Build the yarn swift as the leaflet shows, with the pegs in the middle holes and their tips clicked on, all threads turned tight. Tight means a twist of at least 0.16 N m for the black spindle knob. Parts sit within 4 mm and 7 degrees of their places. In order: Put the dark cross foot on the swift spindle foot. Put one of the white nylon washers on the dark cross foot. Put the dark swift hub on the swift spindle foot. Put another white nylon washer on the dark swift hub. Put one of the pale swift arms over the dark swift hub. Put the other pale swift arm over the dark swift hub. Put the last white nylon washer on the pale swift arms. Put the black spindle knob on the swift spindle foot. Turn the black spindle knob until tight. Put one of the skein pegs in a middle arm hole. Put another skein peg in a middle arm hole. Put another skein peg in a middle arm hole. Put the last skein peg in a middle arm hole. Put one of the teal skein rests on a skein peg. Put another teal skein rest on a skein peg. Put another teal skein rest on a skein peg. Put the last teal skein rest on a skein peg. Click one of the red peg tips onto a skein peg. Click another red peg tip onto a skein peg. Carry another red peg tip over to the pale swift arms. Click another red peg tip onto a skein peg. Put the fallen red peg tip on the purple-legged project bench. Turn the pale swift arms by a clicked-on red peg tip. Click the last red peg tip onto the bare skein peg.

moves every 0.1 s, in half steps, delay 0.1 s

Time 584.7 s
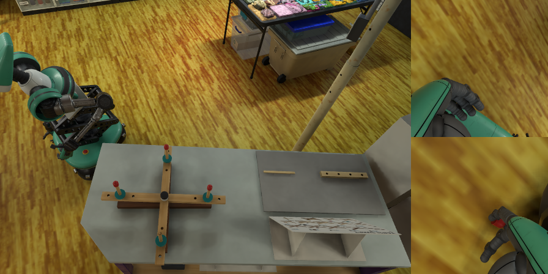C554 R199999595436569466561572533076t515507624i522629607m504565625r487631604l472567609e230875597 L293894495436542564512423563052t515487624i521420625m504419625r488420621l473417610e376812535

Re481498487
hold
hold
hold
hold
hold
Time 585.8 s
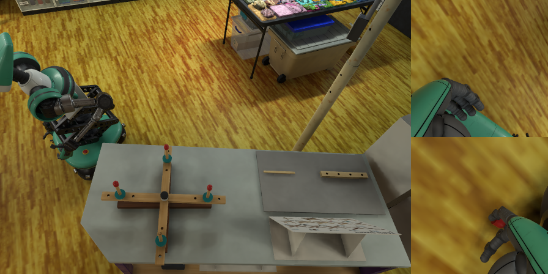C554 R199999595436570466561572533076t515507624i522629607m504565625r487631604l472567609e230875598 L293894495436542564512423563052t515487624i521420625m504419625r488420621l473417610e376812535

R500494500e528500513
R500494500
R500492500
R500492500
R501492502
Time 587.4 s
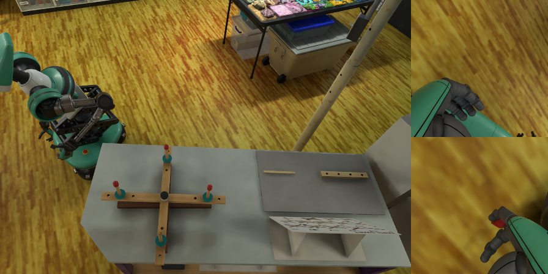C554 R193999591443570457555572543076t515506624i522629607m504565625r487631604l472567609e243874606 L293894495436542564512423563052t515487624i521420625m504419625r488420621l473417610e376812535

R470474484498476501500
R471474485500474500500
R468474485500474500500
R468476485500476500500
R471476485500476500500
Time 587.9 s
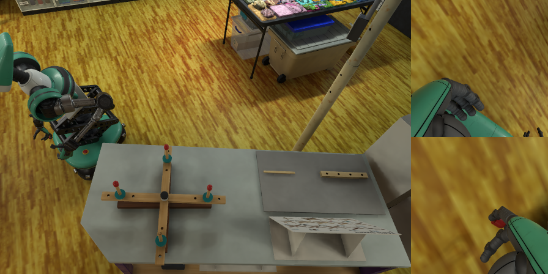C554 R185994586455570444543572555076t515507624i522629607m504565625r487631604l472567609e241873612 L293894495436542564512423563052t515487624i521420625m504419625r488420621l473417610e376812535

R471474485500474500500
R472474487498474501500
R472476487498476501500
R475478490500478500500
R479482492500484500500
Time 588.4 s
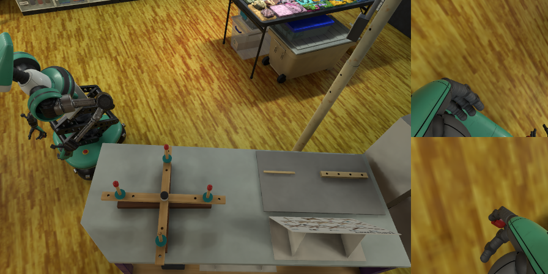C554 R178988582468569436530572563076t515506624i522629607m504565625r487631604l472567609e237871616 L293894495436542564512423563052t515487624i521420625m504419625r488420621l473417610e376812535

R486488496500488500500
R495494497
hold
hold
hold
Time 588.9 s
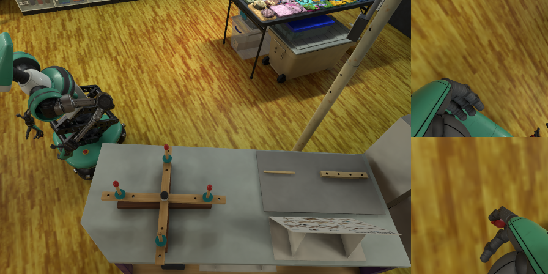C554 R176986581472569434525572565076t515507624i522629607m504565625r487631604l472567609e236871617 L293894495436542564512423563052t515487624i521420625m504419625r488420621l473417610e376812535

R501488489502492499500
R501476477502482499500e496494517
R502464466502472499500
R504460462504468499500
R504456456504466499500
R506456458504464499500
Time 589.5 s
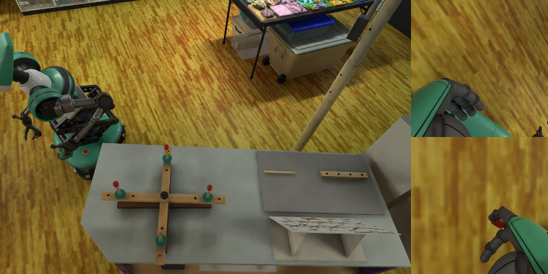C554 R177979574486572432513570570076t515506624i522629607m504565625r487631604l472567609e235869621 L293894495436542564512423563052t515487624i521420625m504419625r488420621l473417610e376812535

R507456459504464499500
R507456459504464499500
R508456461504464499500
R505454463504464502500
R506454465504464502500
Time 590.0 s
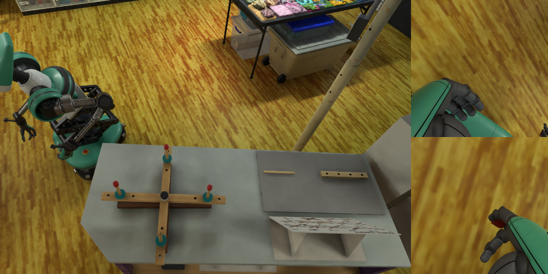C554 R180969565506574434492567574076t515507624i522629607m504565625r487631604l472567609e233868624 L293894495436542564512423563052t515487624i521420625m504419625r488420621l473417610e376812535

R509456465503464500500
R508456466503464500500e472492511
R509456468504466502500
R508456469504466502500
R508456469504464502500r500499500
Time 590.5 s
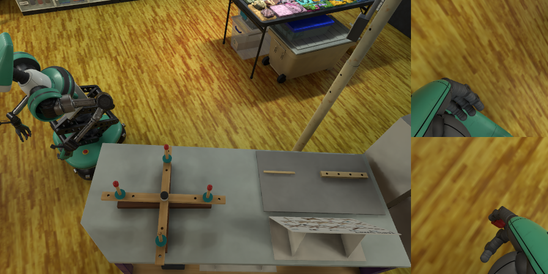C554 R183956556526578443466563570076t515507624i522629607m504565625r487631604l472567609e226866627 L293894495436542564512423563052t515487624i521420625m504419625r488420621l473417610e376812535

R507456472504464502500
R509456474504464502500
R507456475503464503500r501501500
R507456475503464503500r501501500
R506456476503466503500
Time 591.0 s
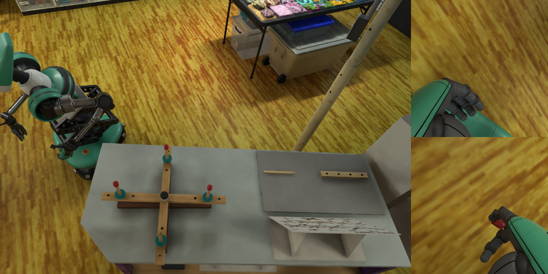C554 R186945550541580457444559558076t515507624i522629607m504565625r487631604l472567609e220865627 L293894495436542564512423563052t515487624i521420625m504419625r488420621l473417610e376812535

R506456479503466503500
R505456482503464503500e466488501
R504454480503464503500
R503456482503464503500
R504456483503466503500
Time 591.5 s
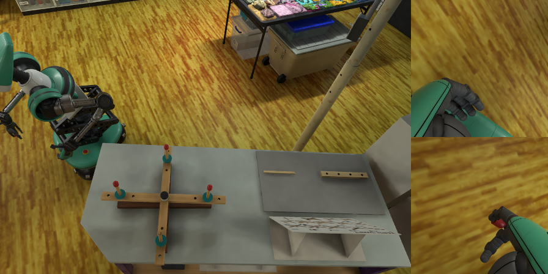C554 R188934545549583473427556539076t515506624i522629607m504565625r487631604l472567609e213862626 L293894495436542564512423563052t515487624i521420625m504419625r488420621l473417610e376812535

R501456483501466504500
R501456483501464504500
R501456486501464504500
R499456487501466504500
R498460489500468503500
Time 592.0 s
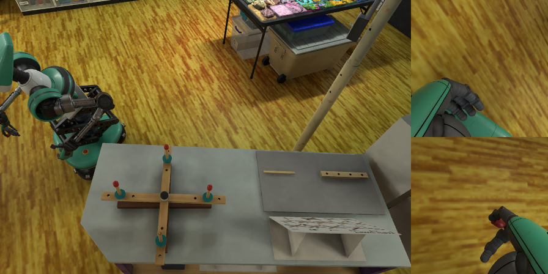C554 R188923541551585490416552515076t515506624i522629607m504565625r487631604l472567609e206860625 L293894495436542564512423563052t515487624i521420625m504419625r488420621l473417610e376812535

R496466490500472503500
R498476491500480503500
R499484496501488502500
R499490498500494500500
hold
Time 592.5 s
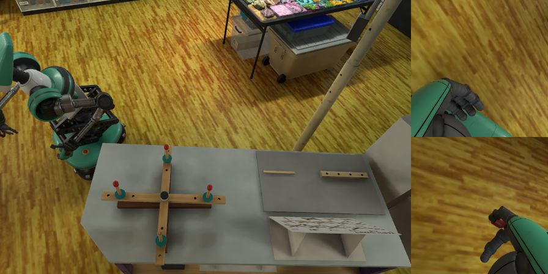C554 R188916540550587500413550500076t515506624i522629607m504565625r487631604l472567609e203859624 L293894495436542564512423563052t515487624i521420625m504419625r488420621l473417610e376812535

hold
hold
R500498500 L500498500
R500492500 L500492500
R499484498e506486498 L500484500e504492502
R499476498498500501500e513476497 L500476500498500501500e510490502
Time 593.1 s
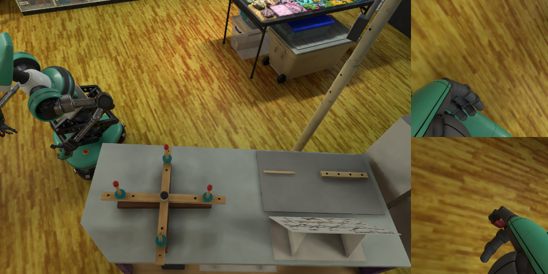C554 R188915540550586500414550499076t515506624i522629607m504565625r487631604l472567609e203858625 L293894495436542564512423563052t515487624i521420625m504419625r488420621l473417610e376812535

R499466498e516466497 L500470500e511486501
R501464502e516464497 L500468500e513484499
R499458498e517458495 L499458498e514478501
R500452500e517452495 L500452500e514474501
R500446500500500503500e516450497 L500446500e515468502
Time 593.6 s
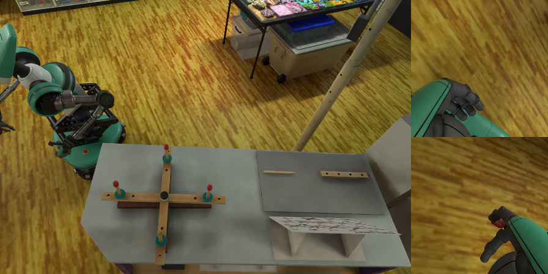C554 R187906539550587500413550499076t515506624i522629607m504565625r487631604l472567609e206850624 L292886495435542564513424563052t515487624i521420625m504419625r488420621l473417610e379807536

R500448500e516450497 L500448500500500500500e514470501
R500452500e514450495 L500452500e514470501
R500454500e514450495 L500454500e511472501
R501456502e513450497 L500456500e511472501
R500456500i499501500e513450497 L500456500e510472499
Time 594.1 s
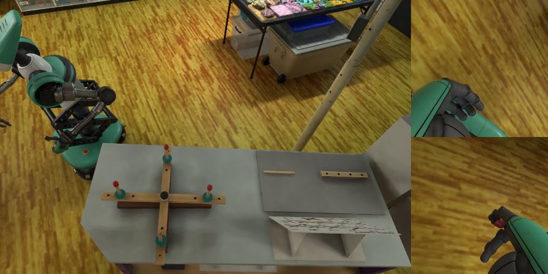C554 R187892539549587499413549498076t515506624i522629607m504565625r487631604l472567609e211835623 L292871495435542564513424563052t515487624i521420625m504419625r488420621l473417610e383798536

R500456500e512450495 L500456500e510470499
R500458500i499500500e512450495 L500458500e508472501
R500456500e512450495 L500456500e508470501
R500454500e512450495 L503454500e508468501
R500456500e512452495 L503456500e508468501
